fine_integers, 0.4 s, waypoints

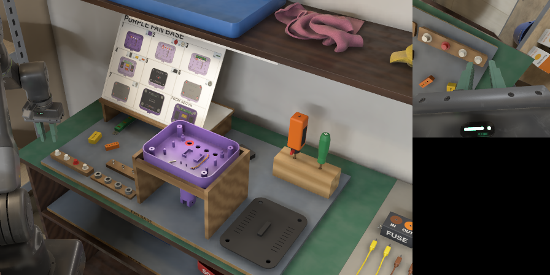R 576 53 891, -1 1 -100, 7 100 1, 26. Camera -757 -458 1908, 79 1 -61, 1 -100 -1
57620,5269,89074,-1138,-31284,-85,2595

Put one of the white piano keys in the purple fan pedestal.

59183,4162,84921,-1242,-31394,50,2595
